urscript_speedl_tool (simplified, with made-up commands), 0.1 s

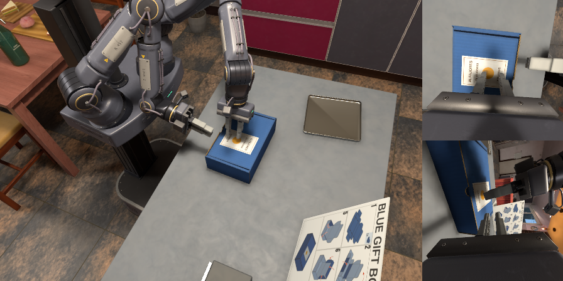R -83 783 634, 86 26 -43, 23 -97 -12, 12. L -1 805 638, -10 97 -22, -90 1 44, 28. Base. Camera 1759, -8 79 60, 100 10 0

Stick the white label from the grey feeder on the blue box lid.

right: speedl(in_tool([-0.094, 0.072, 0.007, 0.00, 0.00, 0.00]), a=5)
right: rq_move(145)
left: speedl(in_tool([-0.015, 0.001, 0.054, 0.00, 0.00, 0.00]), a=5)
left: rq_move(190)
set_base([0.000, 0.000, 0.00])
